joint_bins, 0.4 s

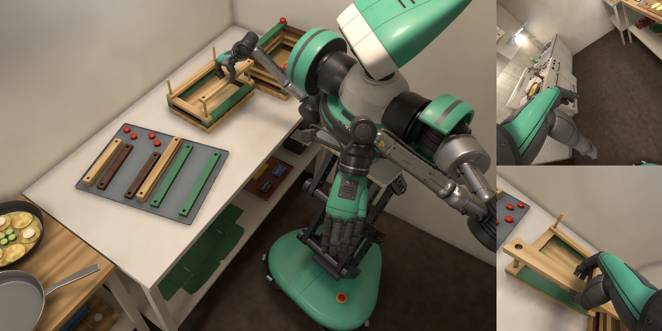R joints -18 1 83 138 15 -97 13, 52 -595 185, -2 0 -100, 14 -99 0, 25, tips 16 26 124, 24 66 126, 7 67 125, -10 43 56, -20 37 58. L joints 107 53 -71 121 75 -115 87, 409 198 450, 0 1 -100, -87 -50 0, 96, tips 15 12 123, 21 -106 124, 4 -106 125, -13 -107 122, -28 -104 102. Torso joints 388. Base. Camera 851 445 1244, -41 -48 -77, -74 67 -3

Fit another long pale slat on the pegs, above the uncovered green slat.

128 124 126 126 127 133 127 29 128 128 128 128 128 128 128 128 128 128 128 128 128 128 128 128 128 128 128 128 128 128 255 128 128 128 128 128 128 128 128 128 128 128 128 128 128 128 128 128 128 128
